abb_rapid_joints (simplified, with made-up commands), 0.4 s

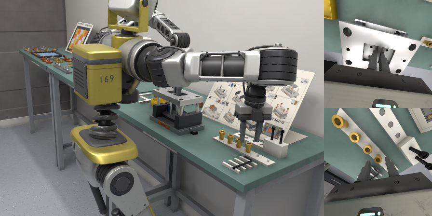R joints 112 65 -125 120 -90 72 -11, 369 -278 60, 0 0 -100, 90 -44 0, 41. L joints 116 27 -108 127 -74 72 98, 298 64 140, -1 0 -100, 7 -100 0, 8. Torso joints 422. Base. Camera -422 -959 488, 51 80 -32, 85 -52 4
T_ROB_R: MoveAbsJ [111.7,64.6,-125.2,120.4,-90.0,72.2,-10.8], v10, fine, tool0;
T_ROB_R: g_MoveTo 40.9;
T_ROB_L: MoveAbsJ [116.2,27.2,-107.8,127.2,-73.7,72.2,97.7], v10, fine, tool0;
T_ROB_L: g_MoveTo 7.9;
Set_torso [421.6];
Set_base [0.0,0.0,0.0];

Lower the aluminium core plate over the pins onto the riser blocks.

T_ROB_R: MoveAbsJ [111.7,64.6,-125.2,120.5,-90.1,72.1,-10.8], v10, fine, tool0;
T_ROB_L: MoveAbsJ [116.2,27.5,-107.7,126.6,-73.5,72.6,96.8], v20, fine, tool0;
T_ROB_L: g_MoveTo 0.0;
Set_base [-0.2,0.0,0.0];
